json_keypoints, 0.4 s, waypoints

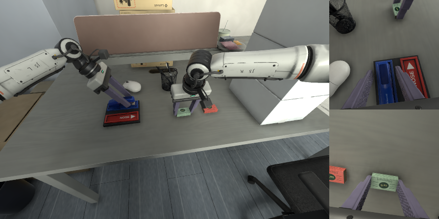R 543 -105 19, 27 3 -96, -13 99 0, 61. L 598 141 50, 6 -52 -85, -99 -11 0, 56. Base. Head -3 46. Camera 151 -4 435, 70 -4 -72, -5 -100 0
{"right": {"points": [510.6, -109.4, 134.4, 548.2, -145.6, 18.9, 537.5, -65.1, 18.8]}, "left": {"points": [590.0, 203.2, 152.7, 559.9, 136.8, 50.1, 635.3, 145.5, 50.5]}, "base": [0.0, 0.0, 0.000], "head": [-0.050, 0.798]}

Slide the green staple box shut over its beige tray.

{"right": {"points": [509.4, -109.8, 133.3, 549.5, -157.7, 18.2, 535.5, -53.5, 17.9]}, "left": {"points": [589.9, 202.7, 152.8, 559.8, 136.6, 50.0, 635.2, 145.3, 50.4]}, "base": [0.1, 0.0, 0.000]}
